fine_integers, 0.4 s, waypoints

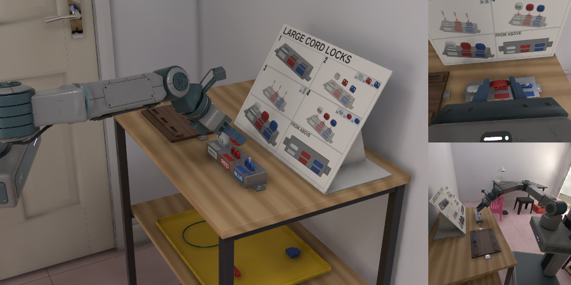R 674 -64 937, 67 27 -69, 37 -93 0, 43. Camera 521 -1349 1559, 7 89 -44, 100 -8 -1
67427,-6361,93700,-27116,-5264,-11572,4323

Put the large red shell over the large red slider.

67440,-6384,93111,-27115,-5261,-11571,3363
